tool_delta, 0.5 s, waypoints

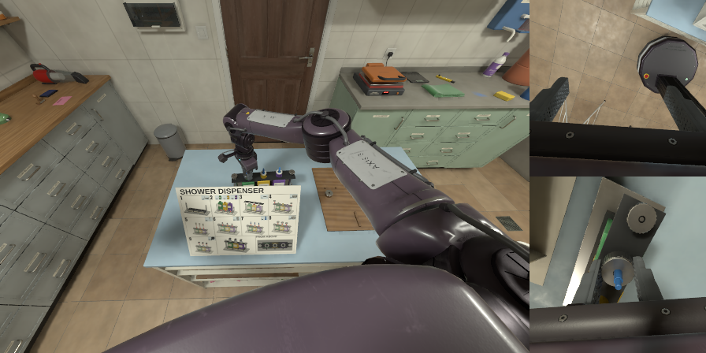R -74 604 483, 0 100 0, -54 0 84, 34. L -540 295 38, 0 100 0, 95 0 30, 110. Base. Head -17 52. Camera 753, 0 79 61, 100 0 0

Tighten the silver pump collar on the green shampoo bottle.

R500500500500499517490 L500500500500500500500 B500500500 E501500
